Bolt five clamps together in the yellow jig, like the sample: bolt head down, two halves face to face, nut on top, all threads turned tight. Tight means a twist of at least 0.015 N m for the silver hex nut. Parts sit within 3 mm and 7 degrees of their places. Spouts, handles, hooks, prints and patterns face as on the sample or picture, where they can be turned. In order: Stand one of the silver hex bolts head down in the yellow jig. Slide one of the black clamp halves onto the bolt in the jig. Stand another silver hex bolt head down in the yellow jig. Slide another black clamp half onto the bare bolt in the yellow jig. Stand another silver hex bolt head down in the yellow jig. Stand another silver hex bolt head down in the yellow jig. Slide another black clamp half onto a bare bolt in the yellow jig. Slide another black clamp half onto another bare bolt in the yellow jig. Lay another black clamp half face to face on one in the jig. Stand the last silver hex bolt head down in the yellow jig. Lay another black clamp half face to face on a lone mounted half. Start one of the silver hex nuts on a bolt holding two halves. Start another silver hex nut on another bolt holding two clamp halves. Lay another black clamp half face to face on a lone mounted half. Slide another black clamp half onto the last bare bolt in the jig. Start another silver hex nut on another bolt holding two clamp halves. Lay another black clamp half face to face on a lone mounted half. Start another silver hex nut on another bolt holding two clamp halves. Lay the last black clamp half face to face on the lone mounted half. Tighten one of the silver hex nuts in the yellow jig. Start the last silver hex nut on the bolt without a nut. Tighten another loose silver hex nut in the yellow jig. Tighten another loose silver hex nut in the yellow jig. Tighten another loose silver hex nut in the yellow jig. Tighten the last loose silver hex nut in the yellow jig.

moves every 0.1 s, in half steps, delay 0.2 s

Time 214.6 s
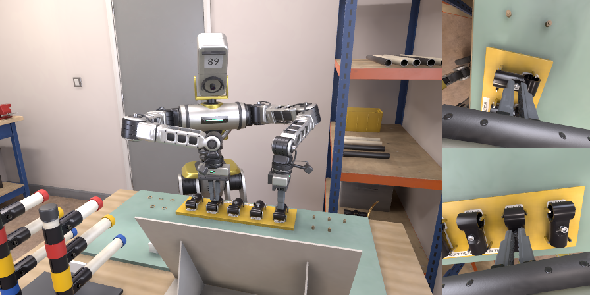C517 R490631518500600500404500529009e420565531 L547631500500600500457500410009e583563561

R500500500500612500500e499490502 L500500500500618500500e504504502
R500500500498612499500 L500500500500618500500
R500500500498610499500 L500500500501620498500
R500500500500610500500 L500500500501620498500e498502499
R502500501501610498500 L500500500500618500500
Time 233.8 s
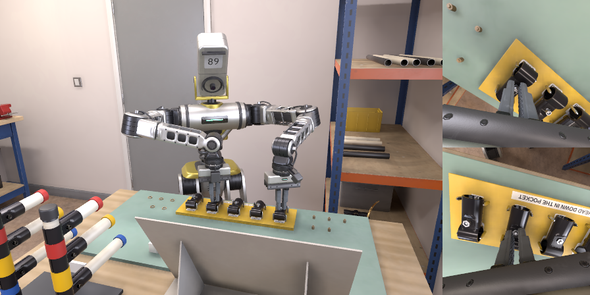C517 R490631517500600500599500512009e421562531 L547631499500600500401500488009e582566561

R497500501500596500500e499488502 L497500501500596500500e500502500
R499500502500576500500 L499500502500576500500
R500500500500548500500 L499500502500548500500
R500500500500526500500 L500500500500524500500
L500500500500510500500
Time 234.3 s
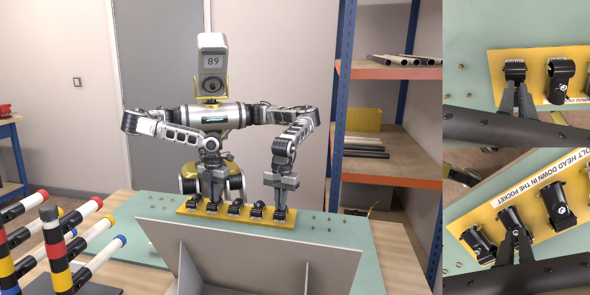C517 R489631517500600500581500442009e420560531 L546631499500600500419500559009e583566561

hold
hold
R500500500500500500510 L500500500500500500510
R500500500500500500505 L500500500500500500505
hold
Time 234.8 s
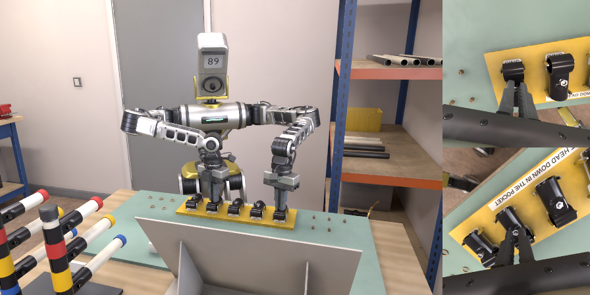C517 R489631518500600500577500436011e420560532 L546631499500600500423500564010e583566561

L500500500
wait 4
R500492500500498500500 L500492500
R500484500500492500500 L500484500500498500500
R497482501500472500500 L496482503500492500500
R494486503500448500500 L491484504500486500500
R489490503500424500500 L486488504500476500500
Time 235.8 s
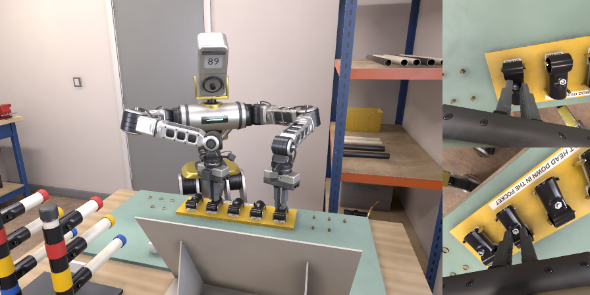C517 R489630517500600500578500438014e420559532 L546630499500600500423500564014e583566561

R486492504500408500506 L486492504500464500506
R485496506500400500500 L485494506500452500500e496488500
R485496506500398500500e484502505 L483496507500444500500e493486496
R485496506500398500500e484500505 L483498507500432500500e493490496
R485498506500398500500e485504503 L484498505500422500500e496492500
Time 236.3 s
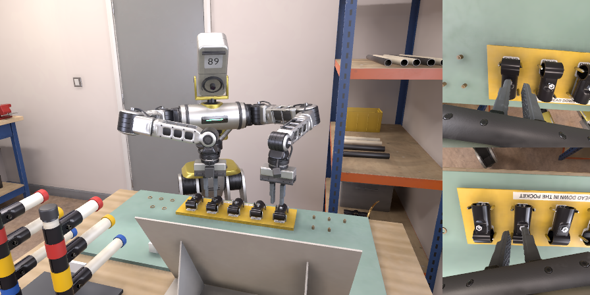C517 R486627518500600500600500505020e416560532 L543627501500600500408500540020e582563561

R485500506500398500500e482508504 L484500505500412500500e493492496
R484500505500398500500e482508504 L483500507500404500500e493492496
R484500505500398500500e484506505 L483500507500400500500e496492500
R485500506500398500500 L483500507499398502500e494490499
R485500506500398500500 L483500507499398502500e492488498
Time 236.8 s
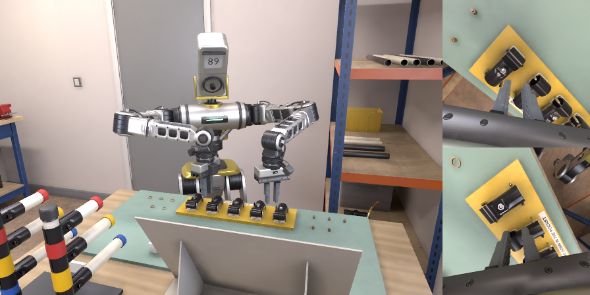C517 R482626520500600500553500585020e412561533 L538626502501600500406501466020e580561560

R483500507500398500500 L483500507502400501500e490488497
R483502507500398500500 L483500507502408501500
R485500506500398500500 L485500506500416500500
R485500506499398502500 L483500507500428500500
R485500506499398502500 L483500507500438500500
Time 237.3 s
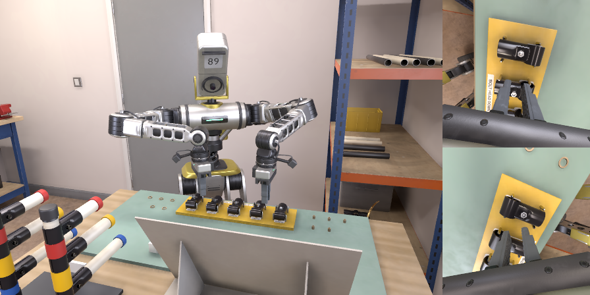C517 R478626522501600500462500592020e407563535 L534626504500600500470500404020e578558559

R484502505502398501500 L483502507500448500500e490492497
R484500505502398501500 L484504505500458500500e489492496
R485502506500398500500 L486508504500472500500e492494498
R485504506500398500500 L488512505500482500500
R488508505500400500500e488504505 L494516503
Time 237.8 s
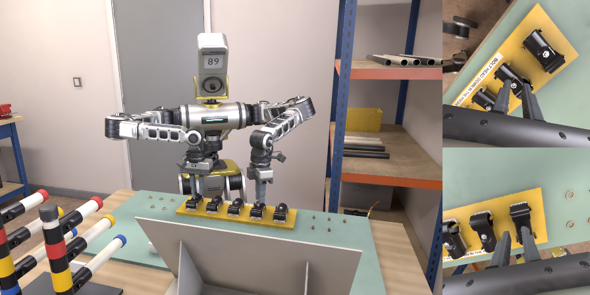C517 R474627523500600500402500522020e403565536 L529627506500600500525500403020e575556559

R491512504500408500500e491502504 L500518500500496500500
R495516502500430500500 L501512498
R498516499500456500500 L500504500
R500512500500480500500
R500504500500494500500
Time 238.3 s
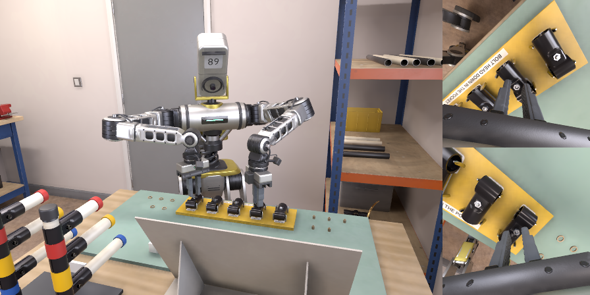C517 R471629524500600500419500441020e400567537 L528631506500600500534500406020e574557558

R500500500
hold
R500500500500500500480 L500500500500500500480
hold
hold
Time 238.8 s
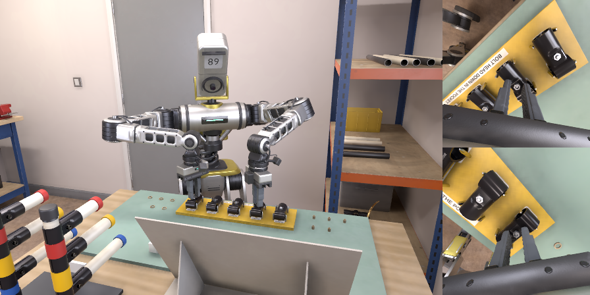C517 R471631524500600500425500434020e400568537 L528631506500600500534500406020e574557558

hold
R500500500500508500500 L500500500500510500500
R500500500500550500500 L501500498500550500500
R500500500500594500500 L501500498500594500500
R500500500500614500500 L501500498500614500500e504510500
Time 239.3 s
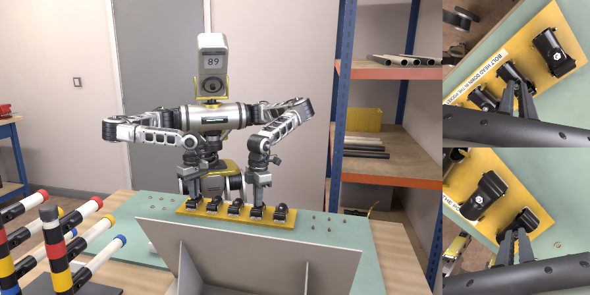C517 R471631524500600500424500435009e400568537 L528631506500600500531500405009e575557558

R500500500500618500500 L501500498500618500500
R500500500500620500500e500494500 L500500500500620500500
R500500500500620500500 L500500500500620500500
R500500500500620500500 L500500500499620502500e504510500
R500500500500618500500 L500500500499620502500
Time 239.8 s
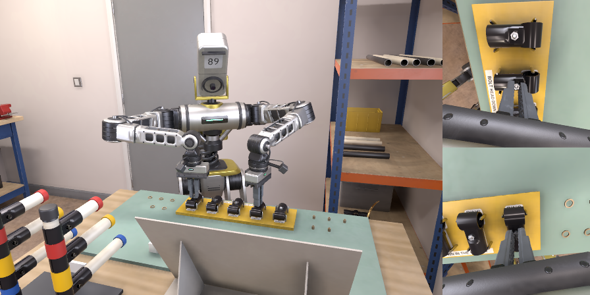C517 R471631524500600500405500530009e400568537 L528631506500600501436501423009e576561558

R500500500500618500500e502492501 L500500500500620500500e504504502
R500500500500620500500 L500502500500620500500
R500500500500620500500 L498500499500620500500
R500500500500618500500 L500500500500620500500e501510498
R500500500500618500500 L500500500500620500500
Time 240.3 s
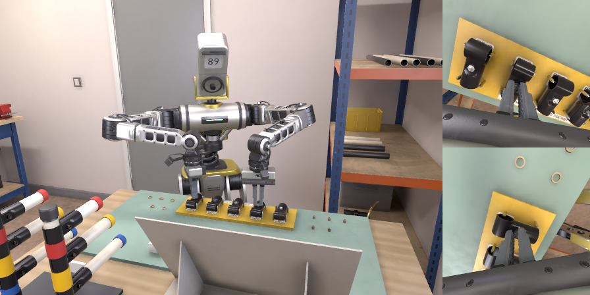C517 R471631524500600500485500599009e400566537 L528631506500600500403500524009e577563558

R500500500500620500500e500492500 L499500502500620500500e502504501
R500500500500620500500 L500502500500618500500
R500500500500620500500 L500500500500618500500
R500500500500618500500 L500500500500620500500e502504501
R500500500500618500500 L499500502500620500500
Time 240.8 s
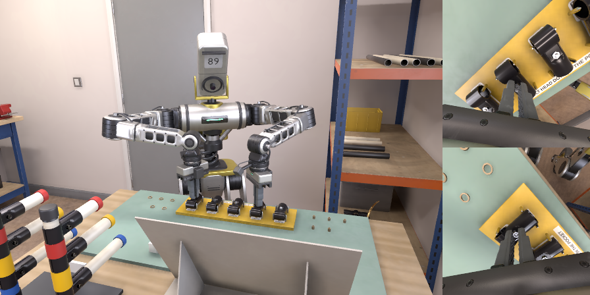C517 R471631524500600500582500557009e400565537 L528631506500600500479500598009e577566558

R500500500500620500500e502490501 L499500502500620500500
R500500500500620500500 L500500500500620500500
R500500500500618500500 L500500500500620500500e500502500
R500500500500618500500 L500500500500620500500
R500500500500620500500 L500500500500620500500
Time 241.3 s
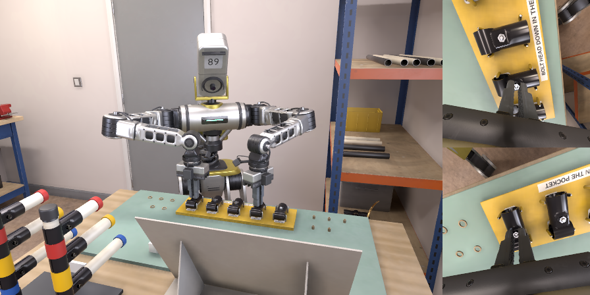C517 R471631524500600500587500451009e400564537 L528631506500600500579500561009e578568558

R502500501500612500510 L502502501500610500510e502500501
R502500501500570500508 L502500501500570500508
R500500500
hold
hold
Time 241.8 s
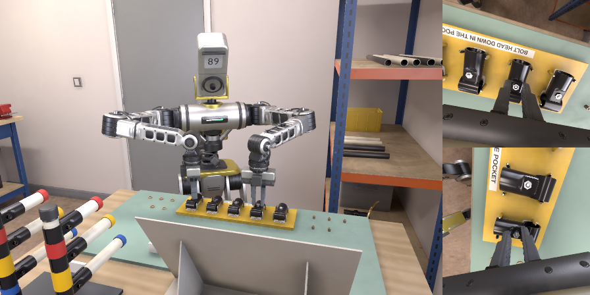C517 R471631524500600500509500400017e401564537 L528631506500600500595500469018e578568558

hold
R500500500500450500500 L500500500500450500500
R500498500500402500500 L500500500500402500500
R500498500500382500500e500500500 L500500500500382500500
R500500500500380500500 L500500500500380500500
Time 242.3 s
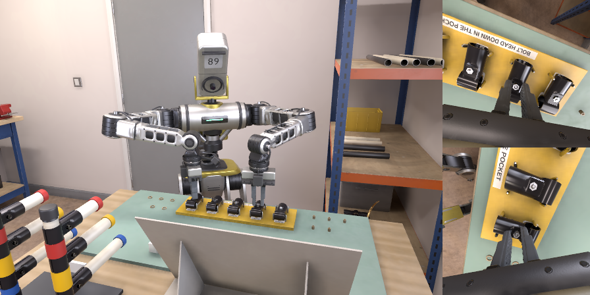C517 R471631524500600500533500406017e401564537 L528631506500600500600500492017e578568558

R500500500500380500500 L500500500500380500500e496492498
R500500500500380500500 L500500500500380500500
R500500500500380500500 L498498499500380500500e497488501
R500500500500380500500e500500500 L500500500500380500500
R500500500500382500500 L500500500500382500500
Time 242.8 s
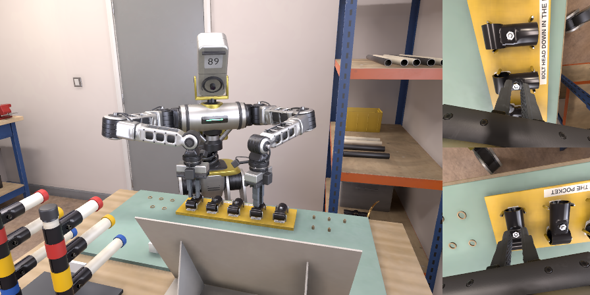C517 R471631524500600500599500488017e400565537 L528631506500600500550500586017e578567558

R500500500498382499500 L500500500502382501500
R500500500498380499500 L500502500502380501500e496496498
R500500500500380500500 L500500500500380500500
R500500500500380500500 L499498502500380500500
R500500500500380500500e500498500 L500500500500380500500e497490501
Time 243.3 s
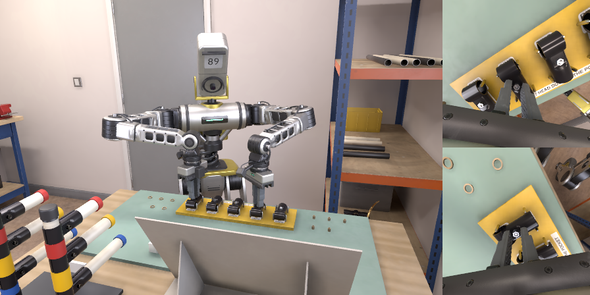C517 R471630524500600500554500584017e400566537 L528631506500600500444500583017e577565558

R500500500500380500500 L500500500500380500500
R500500500500380500500 L500500500500380500500e497488501
R500500500500380500500 L500500500500380500500
R500500500500380500500 L500500500500380500500
R500500500500380500500 L500500500500380500500e497488501
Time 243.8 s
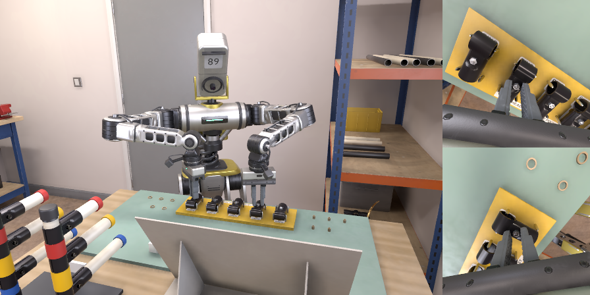C517 R471631524500600500448500585017e400567537 L528631506500600500401500486017e576563558

R500500500500382500500 L500500500500380500500
R500500500500382500500e500498500 L500498500500382500500
R500500500500380500500 L500500500499382502500e497488501
R500500500500380500500 L500500500499380502500
R500500500500388500483 L500500500500388500483
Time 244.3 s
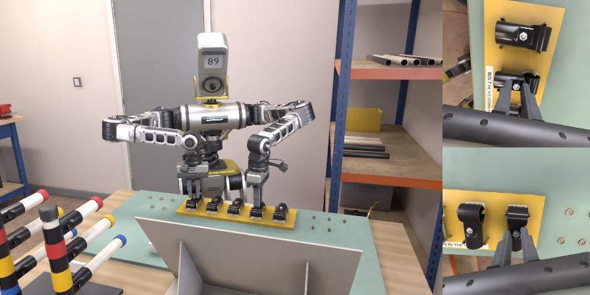C517 R471631524500600500400500490017e400568537 L528631506500600500469500405017e576560558

R500500500500430500500 L500500500500430500500e494490499
R500500500500474500500 L500500500500474500500
hold
hold
hold
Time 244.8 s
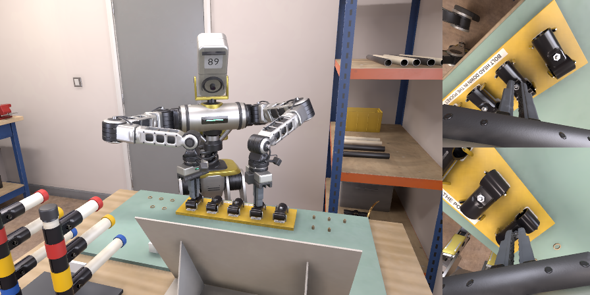C517 R471631524500600500427500431009e400568537 L528631506500600500534500406009e575558558

R498500499500550500500 L500500500500550500500
R498500499500600500500e502490501 L500500500500600500500
R500500500500618500500 L500500500500618500500e503508499
R500500500500620500500 L500500500500620500500
R500500500500620500500 L500500500500620500500
R500500500500620500500 L500500500500620500500e504512500
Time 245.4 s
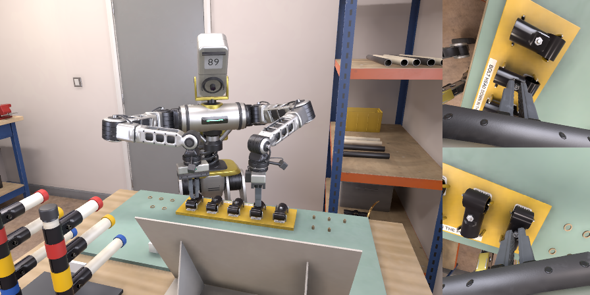C517 R471631524500600500401500483009e400567537 L528631506500600500476500403009e575560558

R500500500500620500500 L500500500500620500500
R500500500500620500500 L500500500500620500500
R500500500500620500500 L500500500500620500500e502504501
R500500500500620500500 L500500500500618500500
R500500500500620500500e500496500 L500500500500618500500
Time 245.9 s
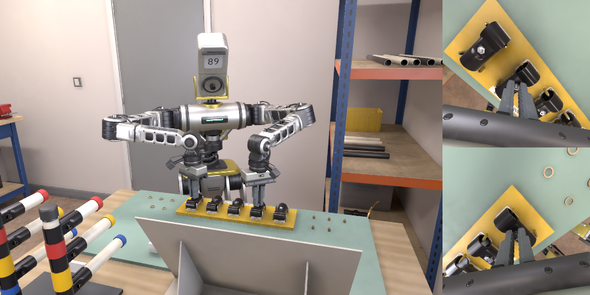C517 R471631524500600500443500582009e400567537 L528631506500600500402500480009e577563558

R502500501500620500500 L500500500500620500500
R502500501500618500500e500494500 L500500500500620500500
R500500500500618500500 L500500500498620499500
R500500500500620500500 L500500500498620499500e502502501
R500500500500620500500 L500500500500620500500
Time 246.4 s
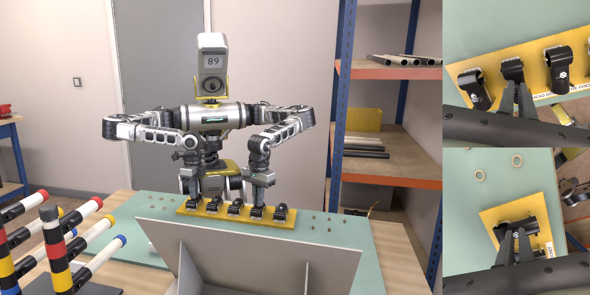C517 R471631524500600500549500587009e400566537 L528631506500600500439500579009e577565558

R500500500500620500500e502490501 L500500500500620500500
R500500500500620500500 L500500500500620500500
R500500500500620500500 L500500500500620500500e500502500
R500500500500620500500 L500500500500620500500
R500500500500620500500 L500500500498620499500
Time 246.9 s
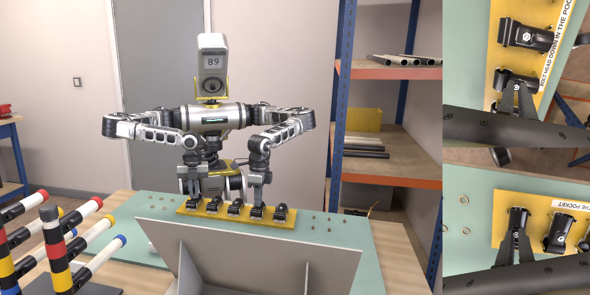C517 R471631524500600500600500494009e400565537 L528631506500600500545500589009e578568558

R500500500500620500500 L500500500498618499500e502502501
R500500500500618500500 L500500500500618500500
R500500500500610500510 L500500500500612500510
R500500500500570500508e504490500 L500500500500570500508
R500500500500526500500 L500500500500526500500
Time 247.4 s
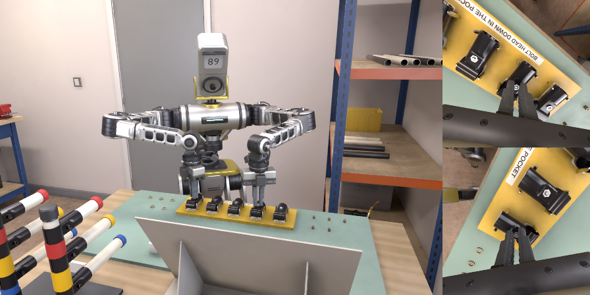C517 R471631524500600500538500408009e400564537 L528631506500600500600500499009e578568558

hold
hold
hold
R500500500500450500500 L500500500500450500500e496490498
R500500500500400500500 L500500500500400500500
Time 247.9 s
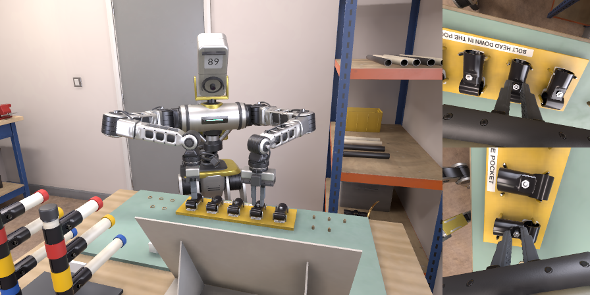C517 R471631524500600500508500400017e401563538 L528631506500600500594500467017e578569558

R500500500499382502500 L500498500500382500500
R500500500499382502500 L500500500500380500500e498496499
R500500500500380500500 L500500500500380500500
R500500500500380500500 L500500500500380500500e496494498
R500500500500380500500 L500500500500380500500
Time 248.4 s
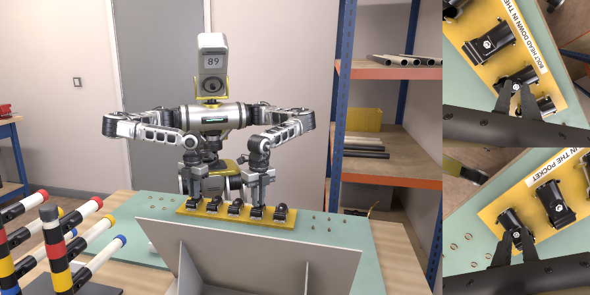C517 R471631524500600500584500446017e401564537 L528631506500600500583500556017e578568558

R500500500500380500500 L500500500500380500500e496492498
R500500500500380500500 L500500500500380500500
R500500500500380500500 L500500500500380500500e499488502
R500500500500380500500e500502500 L500500500500380500500
R500500500500380500500 L500498500500382500500
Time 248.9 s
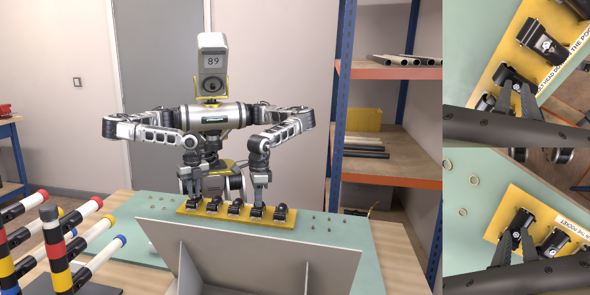C517 R471631524500600500585500552017e400566537 L528631506500600500486500599017e577566558

R500500500500382500500 L500500500500380500500
R500500500500382500500e500502500 L500500500500380500500
R500500500500380500500 L500500500499380502500e501490503
R500500500500380500500 L500500500499380502500
R500500500500380500500e500500500 L502500501500380500500
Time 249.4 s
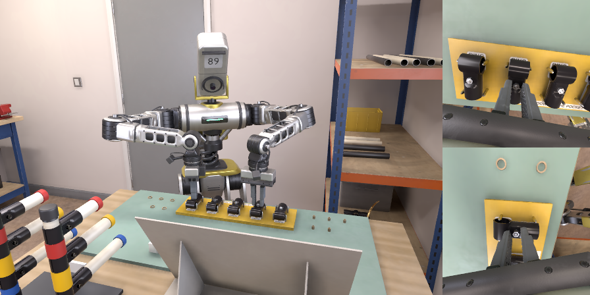C517 R471631524500600500490500600017e400567537 L528631506500600500405500530017e577564558

R499500497500380500500 L500500500500380500500
R500500500500380500500 L500500500500382500500e494486499
R500500500500380500500 L500500500500382500500
R500500500500380500500 L500498500500380500500
R500500500500382500500e500498500 L500500500499380502500e497488501
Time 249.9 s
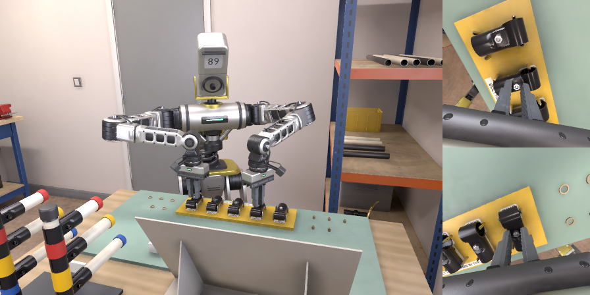C517 R471631524500600500406500534017e400567537 L528631506501600500431500428017e576561558

R500500500500382500500 L500500500499380502500
R500500500500388500483 L499500502500388500483
R500500500500430500500 L500500500500430500500
R500500500500474500500
R500500500 L500500500500496500500
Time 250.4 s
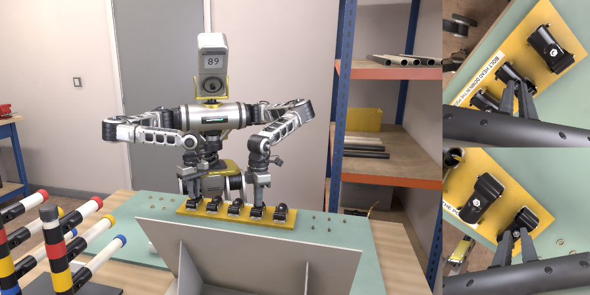C517 R471631524500600500424500435009e400568537 L528631506500600500529500404009e575559558

hold
hold
R500500500500546500500 L500500500500550500500e500500500
R500500500500592500500 L500500500500598500500
R500500500500610500500e500494500 L500500500500614500500
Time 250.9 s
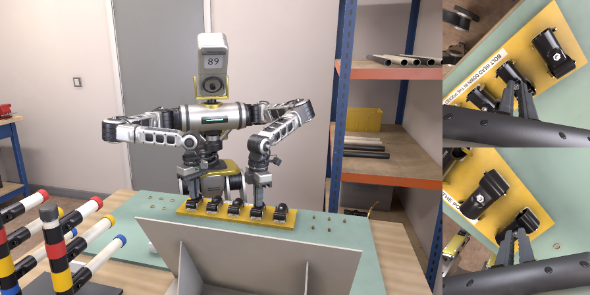C517 R471631524500600500424500435009e400568537 L528631506500600500529500404009e575559558

R500500500500610500500 L500500500500616500500
R500500500500610500500 L500500500500616500500e501510498
R500500500500610500500 L500500500500616500500
R500500500500610500500e502490501 L500500500500616500500
R500500500500610500500 L500500500500616500500e499506497
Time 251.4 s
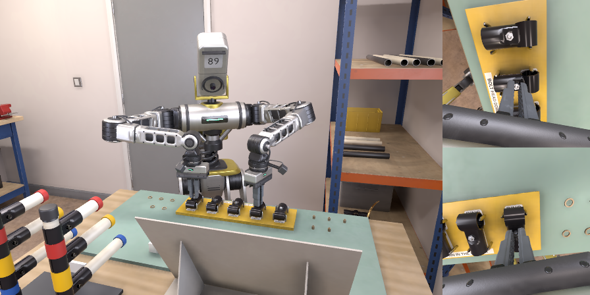C517 R471631524500600500405500530009e400568537 L528631506500600500430500428009e576561558

R500500500500612500500 L500500500500616500500
R500500500500612500500 L500500500500616500500
R500500500500610500500 L500500500500616500500e499508497
R500500500500610500500 L500500500500618500500
R500500500500610500500 L500500500500618500500
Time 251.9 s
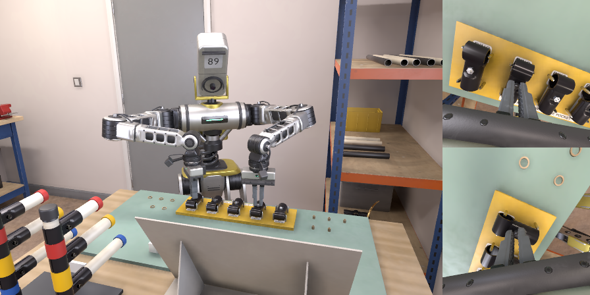C517 R471631524500600500478500598009e400566537 L528631506500600500404500529009e577564558

R500500500500610500500 L500500500500616500500e502504501
R500500500500610500500 L500500500500616500500
R500500500500610500500 L500500500501616498500
R500500500500610500500e500494500 L500500500500616500500e498504499
R500500500500612500500 L500500500498616499500
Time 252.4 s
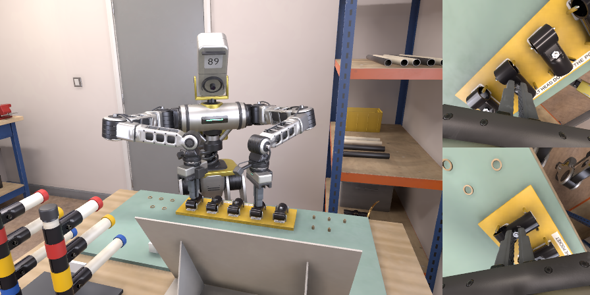C517 R471631524500600500572500569009e400566537 L528631506500600500482500598009e577566558

R502500501500610500500 L500500500498616499500
R500500500500610500500 L500500500500616500500e502504501
R500500500500610500500 L502500501500616500500
R500500500500610500500e502488501 L502500501500616500500
R500500500500610500500 L500500500500616500500
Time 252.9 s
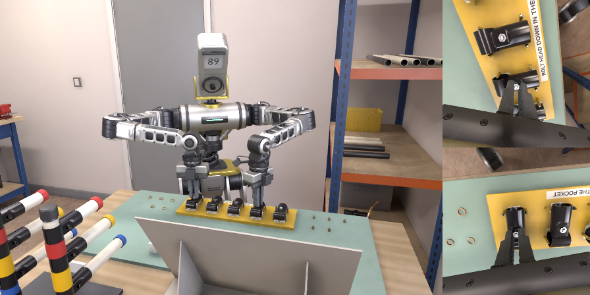C517 R471631524500600500596500473009e400565537 L528631506500600500579500562009e577567558

R500500500500610500500 L500500500500618500500e500502500
R500500500500612500500 L500500500498618499500
R500500500500604500510 L500500500498608499510
R500500500500564500508 L500500500500568500508
R500500500500522500500
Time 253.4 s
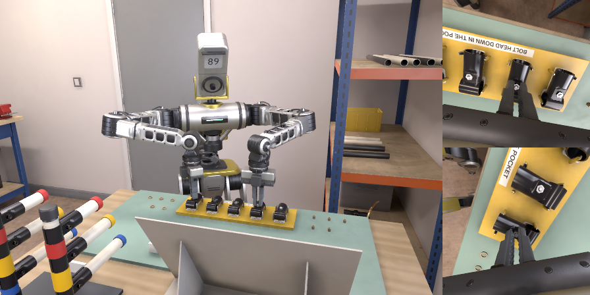C517 R471631524500600500526500403009e400564537 L528631506500600500591500459009e578569558

hold
hold
hold
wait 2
R500496500500452500500 L500496500500450500500e496488498
R500494500500402500500 L500494500500402500500
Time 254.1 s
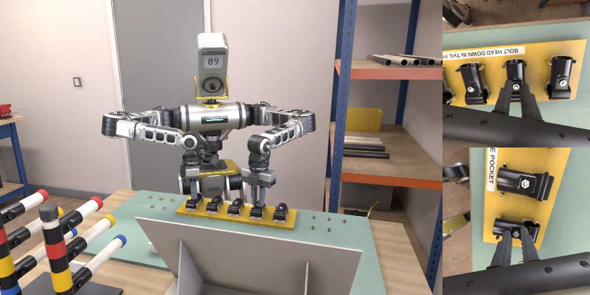C517 R471631524500600500508500400017e400564537 L528631506500600500581500442017e578570558

R500494500500382500500 L500494500500382500500
R500498500500380500500 L502498501500380500500e498494499
R500500500500380500500e500502500 L500500500500380500500
R500500500500380500500 L500500500500382500500
R500500500500380500500 L500500500500380500500
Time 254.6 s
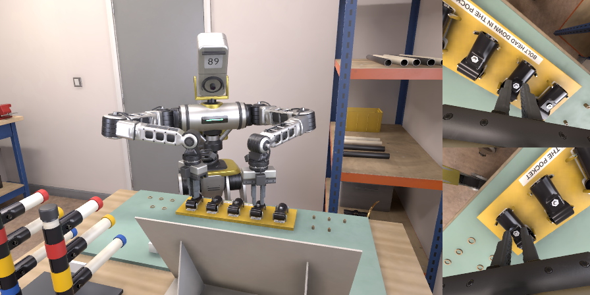C517 R471630524500600500577500437017e400565537 L528630506500600500598500519017e578568558

R500500500500380500500e500500500 L500500500500380500500e498494499
R500500500498380499500 L500500500500380500500
R500500500498380499500 L500500500500380500500e499488502
R500502500500382500500 L500502500502380501500
R500500500500382500500 L500500500500382500500
